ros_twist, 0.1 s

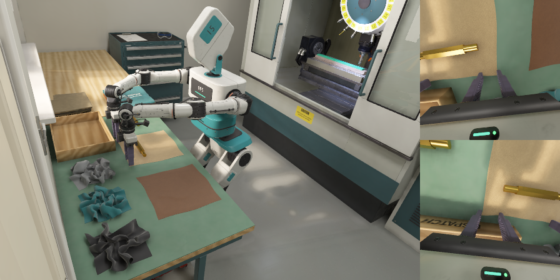R 598 -107 24, 0 4 -100, 10 99 4, 49. L 623 117 23, 0 -4 -100, 11 99 -4, 41. Base. Camera 1026 1214 837, -54 -67 -51, -81 59 8

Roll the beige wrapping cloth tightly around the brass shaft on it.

right_twist: {linear: {x: 0.002, y: -0.028, z: -0.013}, angular: {x: 0.10, y: -0.01, z: 0.00}}
right_gripper: {position: 0.054}
left_twist: {linear: {x: 0.007, y: 0.032, z: -0.008}, angular: {x: -0.10, y: 0.00, z: 0.00}}
left_gripper: {position: 0.051}
cmd_vel: {linear: {x: 0.000, y: 0.000}, angular: {z: 0.00}}
